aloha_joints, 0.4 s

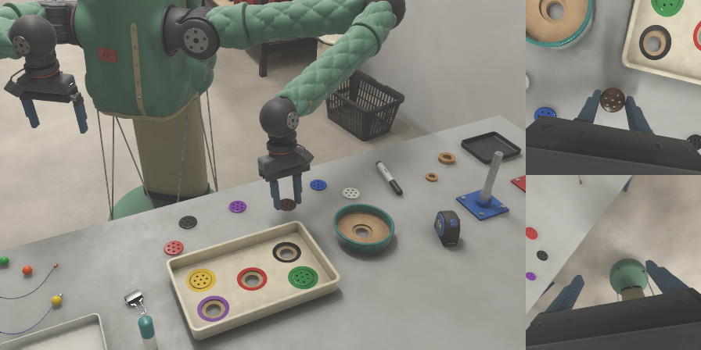R joints 104 23 -83 108 -74 97 -93, 638 73 228, 0 0 -100, 0 -100 0, 110. L joints 3 103 -9 121 84 -72 68, 599 598 51, 21 15 -97, 57 -82 0, 44. Torso joints 505. Camera 1532 729 852, -78 -16 -61, -20 98 -1
[0.049, 1.805, -0.153, 2.120, 1.465, -1.248, 1.188, 0.40, 1.821, 0.407, -1.452, 1.887, -1.288, 1.700, -1.629, 1.00, 0.505]

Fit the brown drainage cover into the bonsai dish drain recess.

[0.178, 1.839, -0.260, 1.978, 1.559, -1.245, 0.997, 0.36, 1.821, 0.405, -1.452, 1.885, -1.288, 1.700, -1.630, 1.00, 0.505]
